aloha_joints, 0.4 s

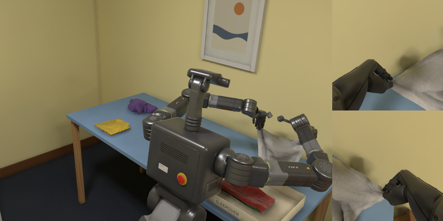R joints 87 42 -66 89 -135 68 -134, 678 -222 960, 27 0 -96, 96 1 27, 0, tips 15 38 124, 21 50 126, 4 48 124, -12 47 121, -28 49 109. L joints 105 14 -94 78 47 -71 77, 676 15 958, 27 2 -96, -96 -6 -27, 0, tips 15 -37 126, 22 -52 126, 4 -52 126, -13 -47 122, -28 -49 109. Torso joints 208. Base. Camera -838 -694 1721, 67 63 -40, 70 -71 3
[1.830, 0.248, -1.648, 1.368, 0.816, -1.247, 1.341, 0.00, 0.015, -0.037, 0.126, 0.022, -0.052, 0.126, 0.004, -0.052, 0.126, -0.013, -0.047, 0.122, -0.028, -0.049, 0.109, 1.513, 0.733, -1.161, 1.562, -2.358, 1.178, -2.336, 0.00, 0.015, 0.038, 0.124, 0.021, 0.050, 0.126, 0.004, 0.048, 0.124, -0.012, 0.047, 0.121, -0.028, 0.049, 0.109, 0.208, 0.000, 0.000, 0.000]

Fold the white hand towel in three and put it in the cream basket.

[1.893, 0.301, -1.614, 1.510, 0.795, -1.294, 1.357, 0.00, 0.019, -0.073, 0.109, 0.019, -0.031, 0.117, 0.005, -0.043, 0.121, -0.013, -0.047, 0.122, -0.028, -0.049, 0.109, 1.549, 0.810, -1.129, 1.720, -2.383, 1.250, -2.264, 0.00, 0.019, 0.069, 0.109, 0.019, 0.032, 0.117, 0.005, 0.041, 0.121, -0.012, 0.047, 0.121, -0.028, 0.049, 0.109, 0.208, 0.000, 0.000, 0.000]
